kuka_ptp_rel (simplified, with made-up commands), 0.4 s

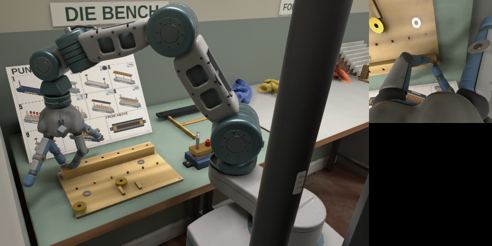R joints -16 -43 26 89 0 65 14, 440 406 57, 0 0 -100, 72 70 0, 20, tips 0 -20 158, 124 0 138, 0 19 157, -124 0 138. Torso joints 497. Base. Camera -296 411 514, 81 -37 -44, -40 -92 4

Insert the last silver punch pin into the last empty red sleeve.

GRIP(11.5)
SET_thumb({thumb_x 0.0, thumb_y 4.7, thumb_z 0.0})
SET_middle({middle_x 0.0, middle_y -4.1, middle_z 0.0})
